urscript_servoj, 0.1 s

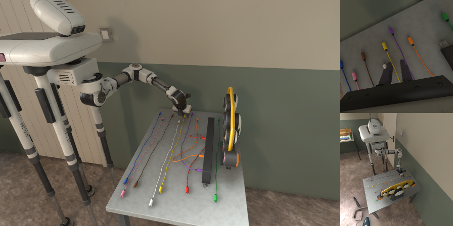R joints -79 94 102 112 -62 -88 -114, 683 291 814, 12 48 -87, 97 -22 0, 22. Torso joints 588. Base. Camera 859 -855 1517, -20 84 -50, 98 22 -3
servoj([-1.3721, 1.6462, 1.7824, 1.9593, -1.0743, -1.5423, -1.9889])
rq_move(204)
set_torso([0.588])
set_base([0.000, 0.000, 0.0000])

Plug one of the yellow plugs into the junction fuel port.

servoj([-1.4125, 1.6251, 1.7843, 1.8757, -1.0765, -1.5661, -2.0058])
